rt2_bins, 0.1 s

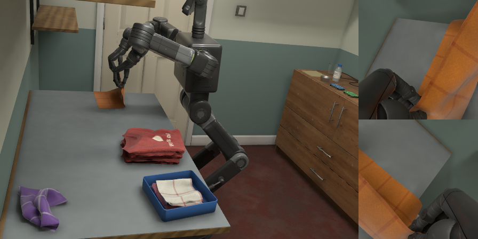R 372 -278 121, -15 4 -99, 97 22 -14, 0, tips 15 40 126, 22 50 126, 4 48 127, -12 47 121, -27 49 109. L 364 -50 122, -7 18 -98, -92 38 14, 0, tips 14 -45 124, 23 -55 127, 4 -52 126, -12 -47 121, -27 -49 109. Base. Camera 583 1817 784, -26 -88 -40, -97 23 13

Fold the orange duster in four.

0 133 128 126 127 132 127 254 128 128 128 128 128 128 128 128 128 128 128 128 128 128 128 131 128 127 128 131 130 255 128 128 128 128 128 128 128 128 128 128 128 128 128 128 128 128 128 128
